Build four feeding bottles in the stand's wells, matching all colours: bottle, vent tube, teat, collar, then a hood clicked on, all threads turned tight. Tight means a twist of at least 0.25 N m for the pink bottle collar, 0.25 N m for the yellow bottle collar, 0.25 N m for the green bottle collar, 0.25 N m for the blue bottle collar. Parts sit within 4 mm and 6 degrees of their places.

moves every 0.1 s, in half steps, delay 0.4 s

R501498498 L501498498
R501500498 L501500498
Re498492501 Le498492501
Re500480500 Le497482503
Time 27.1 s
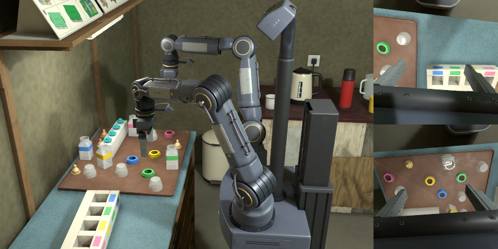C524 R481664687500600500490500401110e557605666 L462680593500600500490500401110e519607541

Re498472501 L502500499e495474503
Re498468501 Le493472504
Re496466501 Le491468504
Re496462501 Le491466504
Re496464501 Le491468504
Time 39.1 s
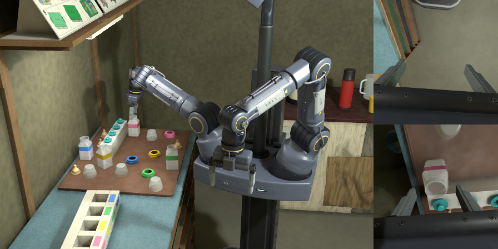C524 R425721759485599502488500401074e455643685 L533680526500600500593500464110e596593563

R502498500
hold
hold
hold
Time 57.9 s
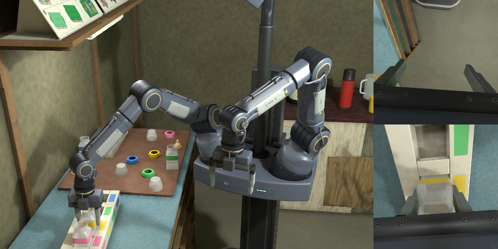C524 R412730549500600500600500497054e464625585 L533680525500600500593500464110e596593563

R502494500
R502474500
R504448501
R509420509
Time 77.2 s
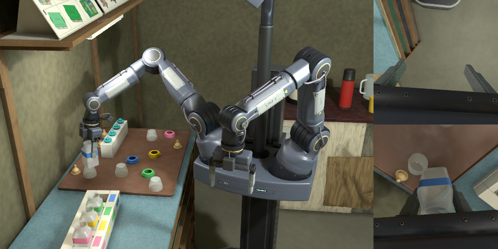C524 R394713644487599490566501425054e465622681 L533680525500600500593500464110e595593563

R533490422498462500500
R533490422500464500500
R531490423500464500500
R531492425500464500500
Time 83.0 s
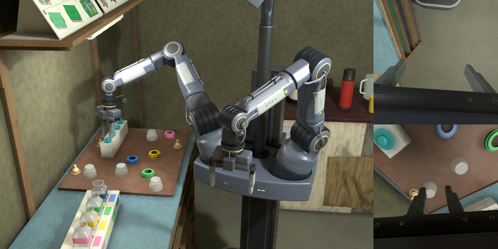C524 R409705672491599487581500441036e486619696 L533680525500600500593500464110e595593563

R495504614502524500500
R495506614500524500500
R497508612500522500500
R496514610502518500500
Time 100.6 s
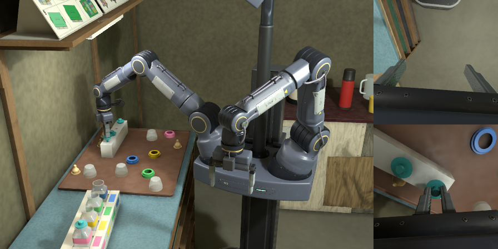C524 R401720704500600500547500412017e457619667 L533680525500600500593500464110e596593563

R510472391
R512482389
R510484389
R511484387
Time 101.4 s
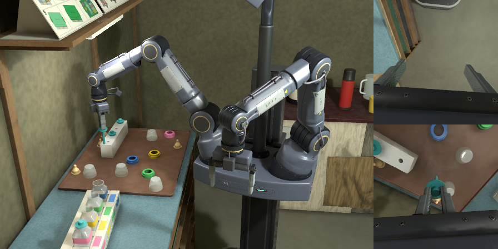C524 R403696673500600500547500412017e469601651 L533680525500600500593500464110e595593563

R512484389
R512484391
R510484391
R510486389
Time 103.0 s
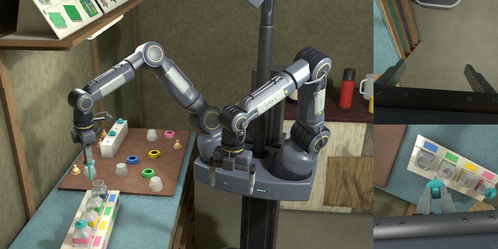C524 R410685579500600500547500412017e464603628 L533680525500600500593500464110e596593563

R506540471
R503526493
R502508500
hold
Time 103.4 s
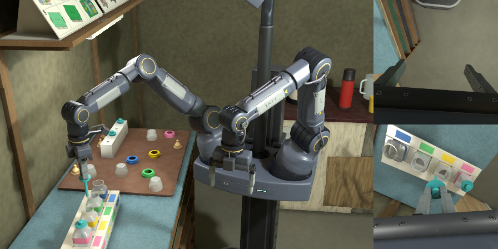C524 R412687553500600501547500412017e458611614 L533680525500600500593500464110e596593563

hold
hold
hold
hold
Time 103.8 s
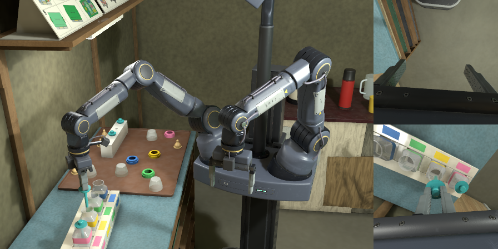C524 R412693549500600500547500412017e457614611 L533680525500600500593500464110e596593563

R505496503
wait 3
R502516502
R502536502
R502560502
R502572502
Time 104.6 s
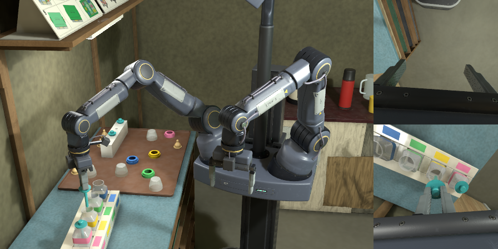C524 R412693549500600500547500412017e457614611 L533680525500600500593500464110e596593563

R502568502
R504550501
R504532501
R502522502
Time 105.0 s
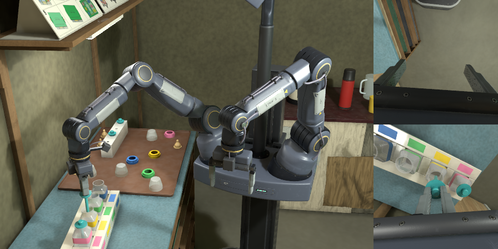C524 R412698549500600500547500412017e455616610 L533680525500600500593500464110e596593563

R502510502
hold
hold
R502498502500500498519
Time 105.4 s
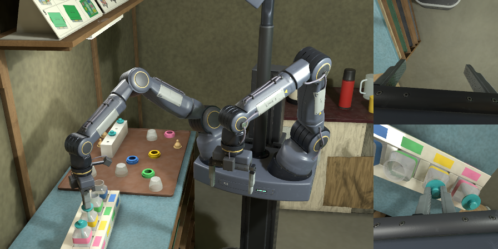C524 R412712550500600500547500412017e453620608 L533680525500600500593500464110e596593563

hold
hold
hold
hold
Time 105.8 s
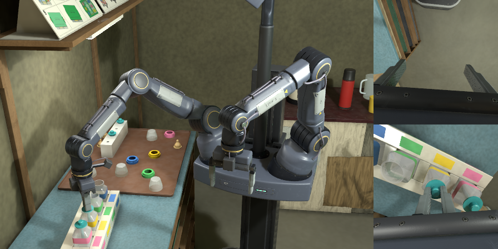C524 R412714550500600500547500412017e453621608 L533680525500600500593500464110e596593563

hold
R502494502
R503476508
R501458520
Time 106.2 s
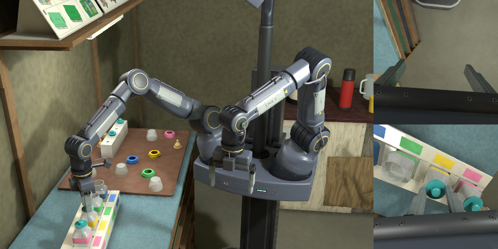C524 R412714550501600500547500412036e452621608 L533680525500600500593500464110e596593563

R500462555
R498474591
R497486612e513462575
R495494616
R497500612
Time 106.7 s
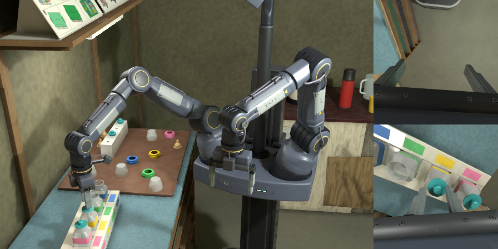C524 R412710551501600500547500412036e454619610 L533680525500600500593500464110e596593563

R497500614
R497500614
R497500612
R497502614
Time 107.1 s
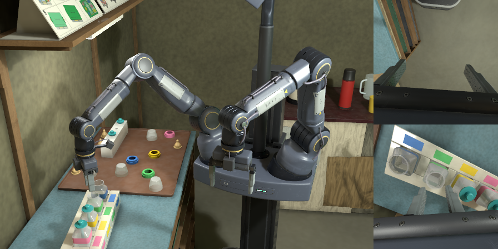C524 R411706573501600500547499412036e457610624 L533680526500600500593500464110e596593563

R497502612
R497500612
R497500614
R497500614
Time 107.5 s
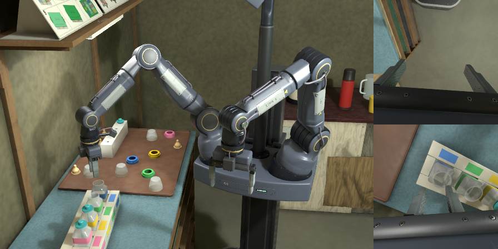C524 R410707594501600500547499412036e462604636 L533680525500600500593500464110e596593563

R497502614500500502500
R497500614
R496500610e503504530
R495500612e497508533
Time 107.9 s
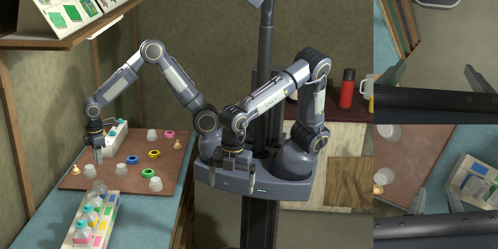C524 R408708621501600500547499412036e467601643 L533680525500600500593500464110e596593563

R497502616
R499502613
R497500614
R497500612
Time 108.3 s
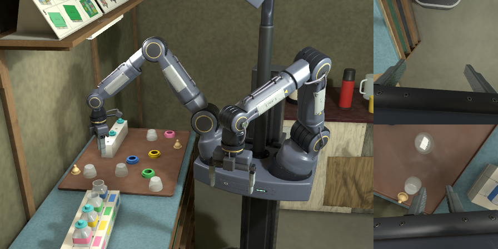C524 R407708645500600500547500412036e469601649 L533680525500600500593500464110e596593563

R497502612
R497502612
R497500612
R497500612
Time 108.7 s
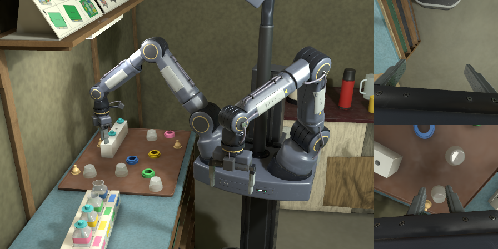C524 R406709670500600500547500412036e467603655 L533680525500600500593500464110e595593563

R497504612
R496510610
R498518606
R499528573
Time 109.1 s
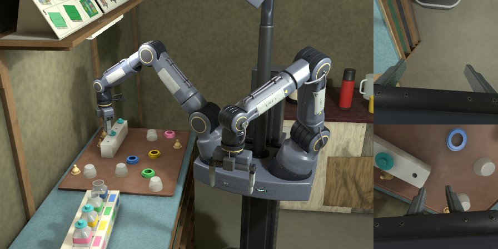C524 R405709694500600499547499412036e464609664 L533680525500600500593500464110e595593563

R500532540e493538531
R500522516e499520518
hold
hold
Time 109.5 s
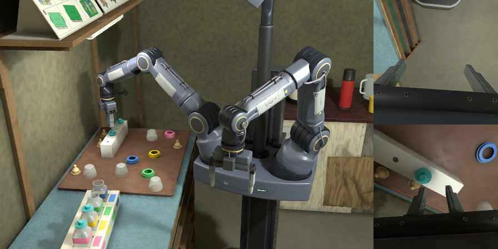C524 R404712717500600499547499412036e461620675 L533680526500600500593500464110e596593563

hold
hold
hold
R500498500
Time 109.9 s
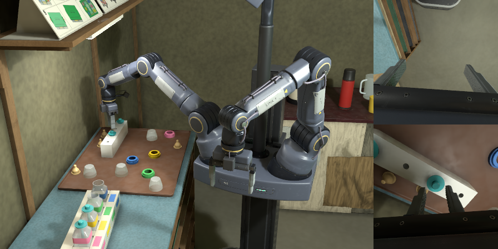C524 R403717723500600500547500412036e460625679 L533680526500600500593500464110e596593563

hold
hold
hold
R502518500
R502534500
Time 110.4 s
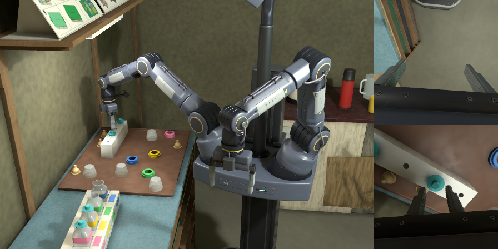C524 R403717723500600500547500412036e460625679 L533680526500600500593500464110e596593563

R502538500
R500530500
R502518500
hold
hold
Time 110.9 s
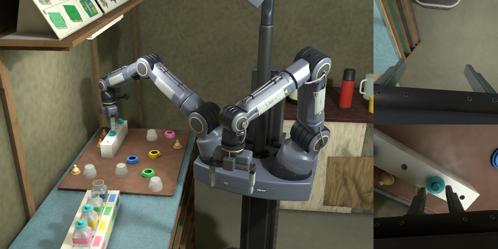C524 R403721723500600500547500412036e459627680 L533680525500600500593500464110e596593563

hold
R502498500500500500478
hold
hold
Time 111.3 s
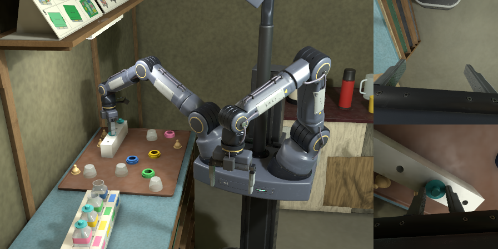C524 R403725722500600500547500412036e458629680 L533680526500600500593500464110e596593563

hold
hold
hold
R502496500
R502494500
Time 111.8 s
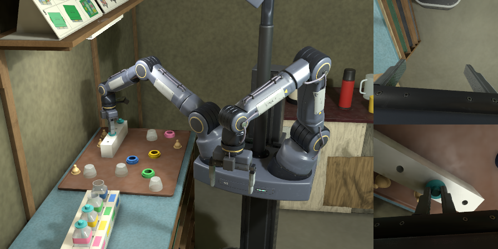C524 R403725722500600500547500412018e458629680 L533680526500600500593500464110e596593563

R502480500
R502458502
R502432502
R502408500
R503404481
R506418448
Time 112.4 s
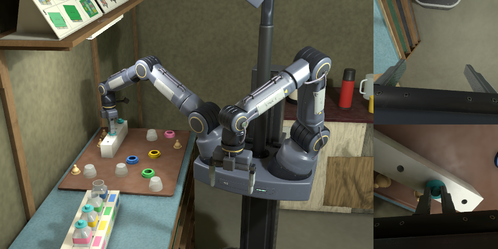C524 R403723722500600500547500412017e458628680 L533680526500600500593500464110e596593563

R508444416
R507466400
R508478394
R510484389
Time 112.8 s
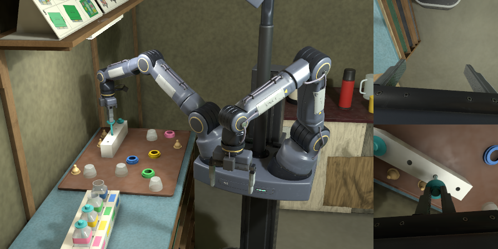C524 R403709722500600500547500412017e462620676 L533680526500600500593500464110e596593563

R509484387
R508484392
R508484394
R510486391
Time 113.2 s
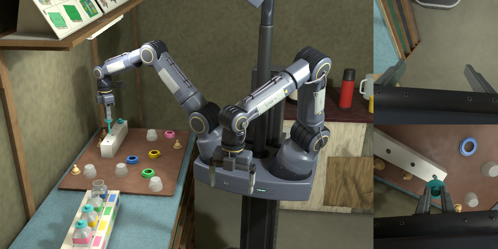C524 R404698704500600500547500412017e466608665 L533680525500600500593500464110e595593563

R510486391
R508484394
R508484392
R510484391
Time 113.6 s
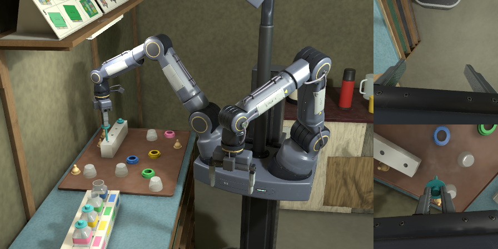C524 R406695677500600500547500412017e472600655 L533680525500600500593500464110e595593563

R510484393
R510484391
R508486392e495502495
R510486391
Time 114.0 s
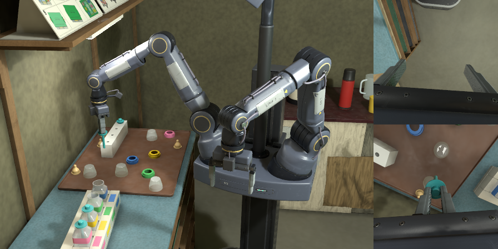C524 R407692653500600500547500412017e476596649 L533680525500600500593500464110e595593563

R508484396
R508484392
R510486391
R510488389
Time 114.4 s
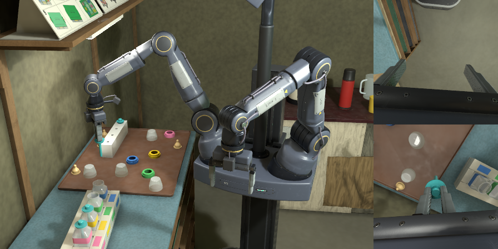C524 R409689629500600500547500412017e477595646 L533680525500600500593500464110e595593563

R508490392
R510494391
R510504393
R508516396e455538454
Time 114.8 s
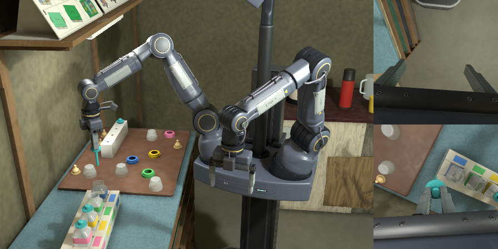C524 R410686606500600500547500412017e472597643 L533680525500600500593500464110e596593563

R508530418
R505540455
R504534485
hold
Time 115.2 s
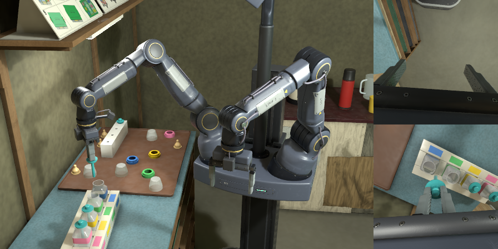C524 R411685585500600500547500412017e464602634 L533680525500600500593500464110e596593563

hold
R502498502
hold
R502508502
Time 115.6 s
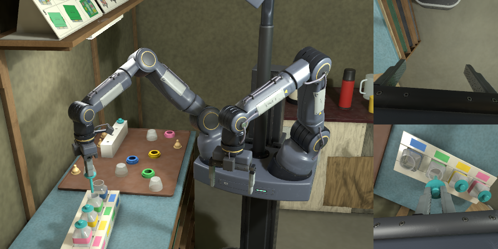C524 R412693570500600500547500412017e458608628 L532680525500600500593500464110e596593563

R502522502
R503544504
R502566502
R504570501
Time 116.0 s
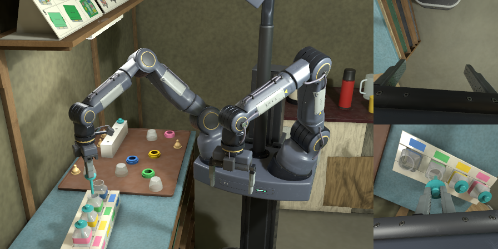C524 R412694570500600500547500412017e458608628 L533680525500600500593500464110e596593563

R504558501
R502542502
R502528502
R502514502
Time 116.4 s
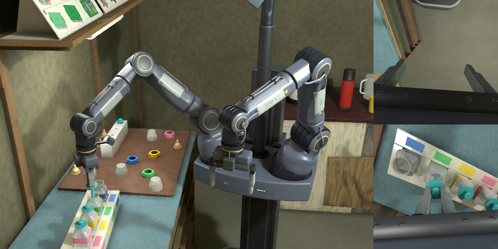C524 R412705570500600500547500412017e456611627 L533680525500600500593500464110e596593563

hold
hold
R502500502500500500519
hold
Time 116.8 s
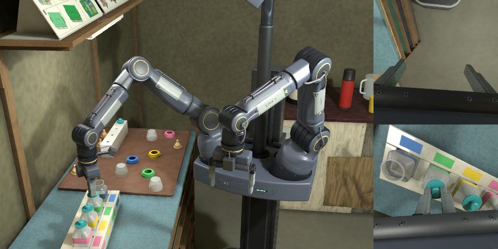C524 R412713570500600500547500412017e453615625 L533680525500600500593500464110e596593563

hold
hold
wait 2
R503486504
R504466512
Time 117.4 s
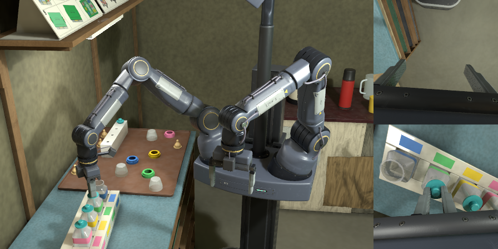C524 R412714570500600500547500412020e452615625 L533680525500600500593500464110e596593563

R502456538498502502500
R501464577498504502500
R500480605498508502500e532464562
R499492615499512504500
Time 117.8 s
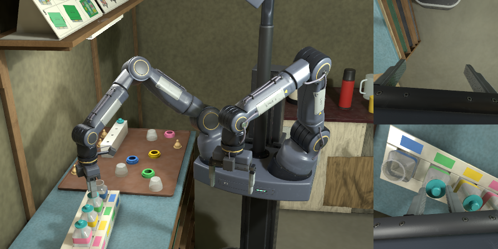C524 R412713571500600500547500412036e453615625 L533680525500600500593500464110e596593563

R497498616499514504500
R499500615499514504500
R499500613499514504500
R500500617499514506500
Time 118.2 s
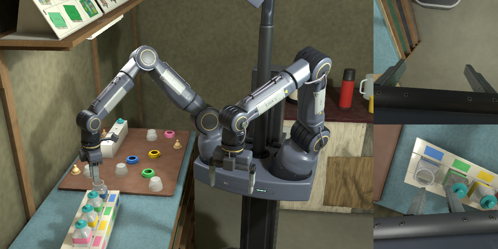C524 R412707588498600499543500410036e459607634 L533680526500600500593500464110e596593563

R499500613499512506500
R499500613499514506500
R499500613499514506500
R499500613499514504500
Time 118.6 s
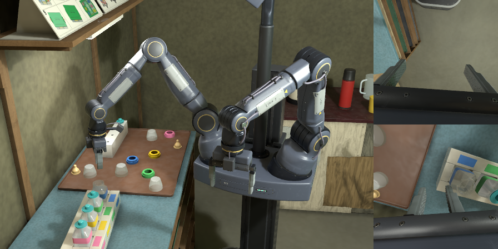C524 R411707613495600498533500406036e467601644 L533680525500600500593500464110e595593563

R499500615499514504500
R499500613499514506500
R499500615499514506500
R499500615501514506500e501508530
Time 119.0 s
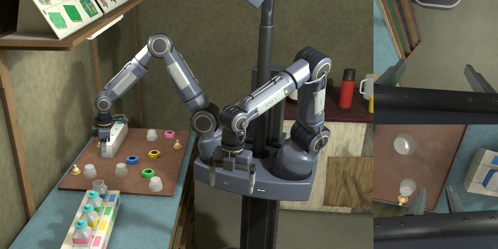C524 R411708637490599497524500403036e474597648 L533680525500600500593500464110e595593563

R500500617501514506500
R499500615501514506500
R499500615499514506500
R499500613499514506500
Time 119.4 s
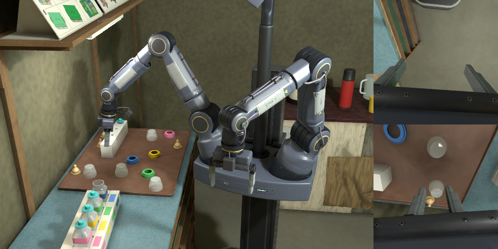C524 R410708662486599498513499401036e475597652 L533680525500600500593500464110e595593563

R499500613501514506500
R499500613501514506500e483528535
R499502615501514506500e477532532
R499502615501514506500e477538536
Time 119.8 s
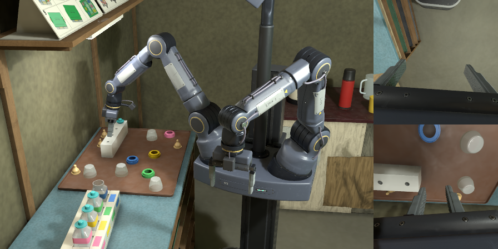C524 R409708684482598499504500400036e474600660 L533680525500600500593500464110e595593563

R499500615501514506500e478542540
R500500617501514506500e481546545
R499500615503514506500e485550551
R499502615503514506500e483560551
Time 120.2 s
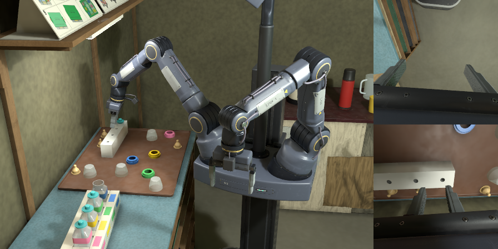C524 R408709711478597501493499400036e471606667 L533680525500600500593500464110e595593563

R499506611501512506500e486568553
R499512613501510506500
R500522593503506504500
R501532561502504502500
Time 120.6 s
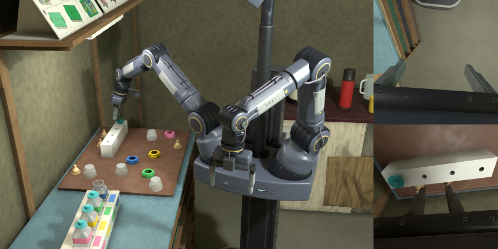C524 R408709736474597504482500402036e467616677 L533680526500600500593500464110e596593563

R501528530
hold
hold
hold
